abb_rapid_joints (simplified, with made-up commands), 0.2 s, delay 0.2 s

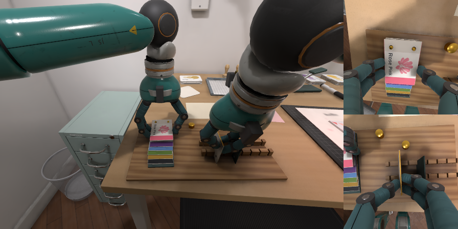R joints 73 49 -78 123 -134 84 3, 410 -110 58, 34 0 -94, -1 -100 0, 0, tips 0 -8 146, 12 8 146, -12 7 147. L joints 70 21 -54 76 -122 96 -28, 484 21 36, -4 1 -100, 3 -100 -2, 55, tips 0 37 146, 12 -35 147, -12 -35 147. Torso joints 462. Base. Head -1 35. Camera 195 -1 286, 82 -1 -57, -2 -100 0
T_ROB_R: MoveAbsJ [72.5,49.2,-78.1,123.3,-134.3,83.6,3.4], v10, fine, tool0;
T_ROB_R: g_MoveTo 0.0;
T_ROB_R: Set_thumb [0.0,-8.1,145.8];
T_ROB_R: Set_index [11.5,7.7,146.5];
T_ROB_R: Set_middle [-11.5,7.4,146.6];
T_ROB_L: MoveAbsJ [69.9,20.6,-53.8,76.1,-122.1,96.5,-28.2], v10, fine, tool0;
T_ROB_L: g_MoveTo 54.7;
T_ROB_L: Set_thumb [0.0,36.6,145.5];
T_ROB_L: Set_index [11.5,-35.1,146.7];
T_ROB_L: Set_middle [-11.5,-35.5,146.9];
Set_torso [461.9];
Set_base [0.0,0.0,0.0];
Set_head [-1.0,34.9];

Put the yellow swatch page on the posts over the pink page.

T_ROB_R: MoveAbsJ [73.4,50.5,-76.0,124.9,-131.8,84.4,4.6], v50, fine, tool0;
T_ROB_R: g_MoveTo 0.3;
T_ROB_R: Set_thumb [0.0,-2.4,143.4];
T_ROB_R: Set_index [11.5,5.0,145.2];
T_ROB_R: Set_middle [-11.5,5.4,145.6];
T_ROB_L: MoveAbsJ [70.0,20.5,-53.9,75.8,-121.9,96.7,-28.2], v10, fine, tool0;
T_ROB_L: g_MoveTo 39.9;
T_ROB_L: Set_thumb [0.0,32.3,145.1];
T_ROB_L: Set_index [11.5,-32.2,146.5];
T_ROB_L: Set_middle [-11.5,-32.4,146.7];
Set_base [-0.2,-0.2,0.0];
